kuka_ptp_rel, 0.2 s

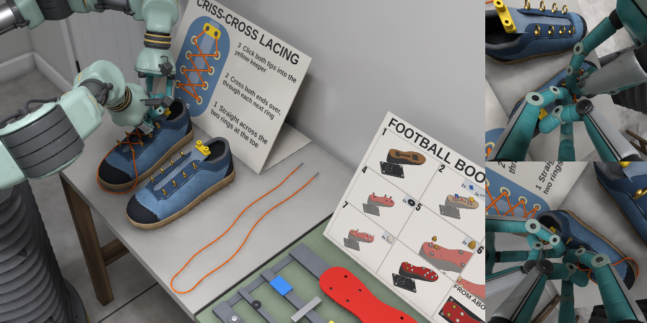R joints 123 23 -120 109 -99 41 42, 534 20 139, 38 46 -80, -68 -44 -58, 10, tips 0 24 111, 6 5 145, -4 5 145. L joints 102 19 -95 64 -84 106 -135, 547 34 138, -27 -42 -86, -77 -45 46, 10, tips 0 -28 102, 5 -1 144, -6 -2 144. Torso joints 203. Base. Camera 423 -1027 1000, 22 68 -70, 95 -31 0

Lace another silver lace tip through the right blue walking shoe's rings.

R: GRIP(3.9)
R: SET_thumb({thumb_x 0.0, thumb_y -0.1, thumb_z -0.9})
R: SET_index({index_x 7.0, index_y -5.0, index_z 4.7})
R: SET_middle({middle_x -11.8, middle_y -5.9, middle_z 4.7})
L: GRIP(20.3)
